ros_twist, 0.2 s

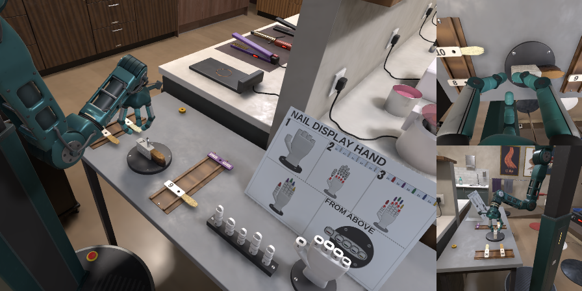R 153 351 101, 2 -1 -100, 45 -90 2, 27, tips 0 -14 153, 13 7 152, -32 19 153. Base. Camera 495 -368 701, -8 75 -66, 98 17 8

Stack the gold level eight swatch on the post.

twist: {linear: {x: -0.221, y: 0.090, z: -0.001}, angular: {x: 0.01, y: 0.03, z: 0.04}}
gripper: {position: 0.027}
thumb: {thumb_x: 0.000, thumb_y: 0.000, thumb_z: 0.000}
index: {index_x: 0.000, index_y: 0.000, index_z: 0.000}
middle: {middle_x: 0.000, middle_y: 0.000, middle_z: 0.000}
cmd_vel: {linear: {x: 0.000, y: 0.000}, angular: {z: 0.00}}
